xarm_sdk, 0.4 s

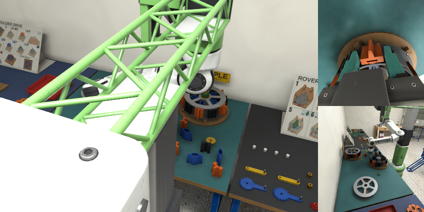R 577 263 87, 0 0 -100, -57 -82 0, 54. Base. Camera -443 -203 984, 73 31 -60, 39 -92 0
arm.set_servo_cartesian([577.5, 262.6, 87.4, 179.8, -0.1, -34.6])
arm.set_gripper_position(488)
base.move(0.0, 0.0, 0.0)

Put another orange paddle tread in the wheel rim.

arm.set_servo_cartesian([583.1, 248.6, 113.3, 179.8, -0.1, -36.9])
arm.set_gripper_position(533)
base.move(-0.1, 0.0, 0.0)
